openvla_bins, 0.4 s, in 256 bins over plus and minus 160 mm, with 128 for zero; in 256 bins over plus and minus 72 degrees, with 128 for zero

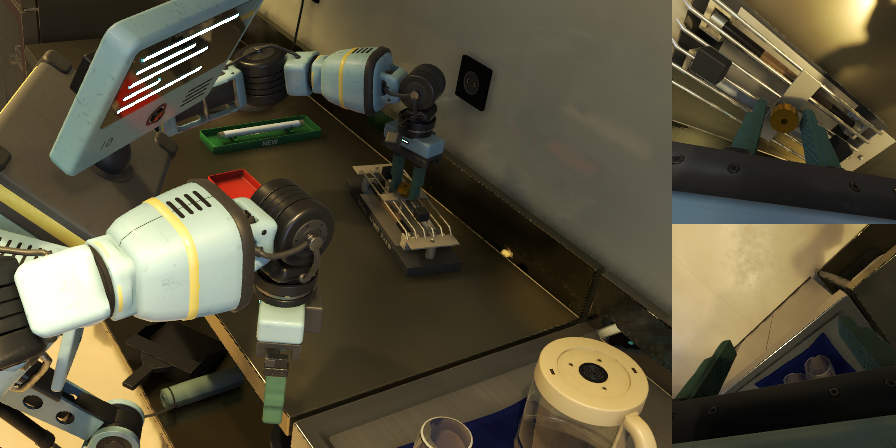R -69 173 981, -11 84 53, -1 -53 85, 110. L 133 -69 1643, -10 84 53, -68 -44 58, 37. Base. Camera 881, 11 -84 -53

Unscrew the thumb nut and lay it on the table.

128 128 128 128 128 128 255 128 128 128 130 112 118 41 128 128 128
